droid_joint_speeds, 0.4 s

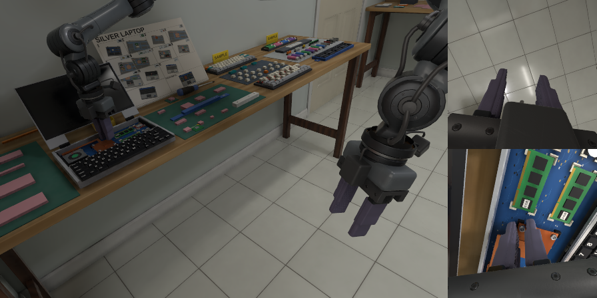R joints 64 38 -71 48 -78 -17 81, 575 -403 28, 0 0 -100, -23 97 0, 13. L joints 64 33 -60 47 -73 -16 48, 649 322 77, 19 -18 -97, -70 -72 0, 43. Torso joints 455. Base. Camera 1021 334 446, -69 -46 -55, -51 86 -8

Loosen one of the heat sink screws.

[-0.12, -0.05, 0.32, -0.09, -0.08, -0.23, 1.53, 0.86, 0.00, 0.00, 0.00, 0.00, 0.00, 0.00, 0.00, 0.54, 0.000, 0.000, 0.000, 0.000]
